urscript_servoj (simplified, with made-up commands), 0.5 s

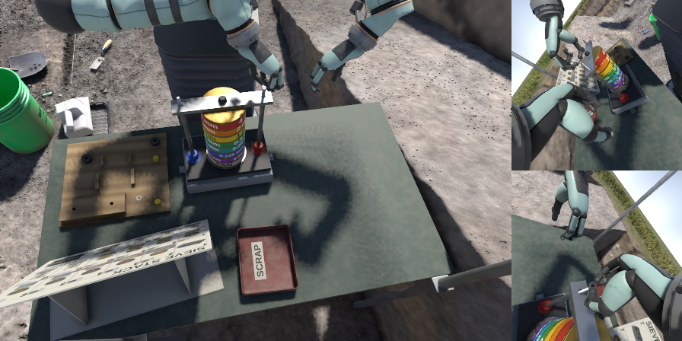R joints 95 21 -68 99 87 -84 76, 416 150 1054, 0 0 -100, 67 75 -1, 4, tips 14 26 91, 16 49 91, 5 37 55. L joints 46 107 -48 126 135 -49 -26, 371 301 1022, 0 0 -100, -48 88 0, 42, tips 13 -12 104, 18 -67 105, 3 -67 105. Torso joints 270. Base. Camera 900 89 1587, -46 6 -89, 4 100 4
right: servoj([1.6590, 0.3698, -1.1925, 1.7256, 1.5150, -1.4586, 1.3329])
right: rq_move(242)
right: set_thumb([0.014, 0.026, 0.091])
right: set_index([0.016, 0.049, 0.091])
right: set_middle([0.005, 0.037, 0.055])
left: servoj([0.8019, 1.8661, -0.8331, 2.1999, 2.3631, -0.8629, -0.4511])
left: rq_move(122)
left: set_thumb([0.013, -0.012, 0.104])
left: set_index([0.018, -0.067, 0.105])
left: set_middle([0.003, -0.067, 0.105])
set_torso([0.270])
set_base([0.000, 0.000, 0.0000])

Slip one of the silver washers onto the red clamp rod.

right: servoj([1.6488, 0.3702, -1.1930, 1.7205, 1.5112, -1.4498, 1.3232])
right: rq_move(253)
right: set_thumb([0.015, 0.030, 0.089])
right: set_index([0.016, 0.046, 0.090])
left: servoj([0.8012, 1.8665, -0.8335, 2.1992, 2.3641, -0.8625, -0.4527])
left: set_index([0.018, -0.066, 0.105])
set_base([0.000, 0.000, 0.0002])
